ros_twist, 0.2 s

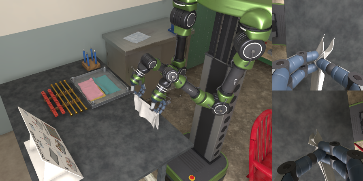R 429 -195 986, 0 0 -100, -98 21 0, 0, tips 0 6 140, 12 9 144, -12 9 145. L 425 -3 987, 0 0 -100, 100 -2 0, 0, tips 0 6 141, 12 -7 144, -12 -5 145. Base. Camera 1114 767 1918, -46 -65 -61, -82 58 0

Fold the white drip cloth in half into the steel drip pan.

right_twist: {linear: {x: 0.000, y: 0.011, z: 0.002}, angular: {x: 0.00, y: 0.00, z: 0.00}}
right_gripper: {position: 0.000}
right_thumb: {thumb_x: 0.000, thumb_y: 0.000, thumb_z: 0.000}
right_index: {index_x: 0.000, index_y: 0.000, index_z: 0.000}
right_middle: {middle_x: 0.000, middle_y: 0.000, middle_z: 0.000}
left_twist: {linear: {x: 0.000, y: 0.010, z: 0.000}, angular: {x: 0.00, y: 0.00, z: 0.00}}
left_gripper: {position: 0.000}
left_thumb: {thumb_x: 0.000, thumb_y: 0.000, thumb_z: 0.000}
left_index: {index_x: 0.000, index_y: 0.000, index_z: 0.000}
left_middle: {middle_x: 0.000, middle_y: 0.000, middle_z: 0.000}
cmd_vel: {linear: {x: 0.000, y: -0.043}, angular: {z: 0.00}}
